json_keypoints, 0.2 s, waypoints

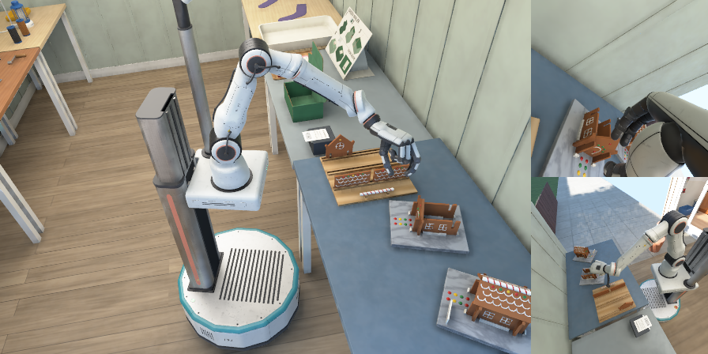R 701 -18 193, 13 -47 -87, 93 -25 27, 37, tips 22 37 176, 33 96 178, 9 95 178, -14 57 93, -30 55 85. Base. Camera 441 -1157 1218, -15 72 -68, 99 13 -8
{"arm": {"points": [685.4, 38.4, 298.1, 674.5, -10.4, 185.3, 727.8, -24.7, 201.0], "thumb": [21.6, 36.8, 176.3], "index": [33.4, 95.7, 178.0], "middle": [9.2, 95.4, 177.6], "ring": [-13.8, 57.5, 93.4], "little": [-30.0, 55.4, 84.6]}, "base": [0.0, 0.0, 0.000]}

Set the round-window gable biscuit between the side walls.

{"arm": {"points": [621.7, 74.6, 308.0, 623.9, 52.8, 186.6, 671.3, 27.4, 205.4], "thumb": [21.8, 36.7, 176.3], "index": [33.4, 95.7, 177.9], "middle": [9.2, 95.5, 177.6], "ring": [-13.9, 57.5, 93.3], "little": [-29.6, 55.3, 84.7]}, "base": [0.9, -0.1, 0.000]}
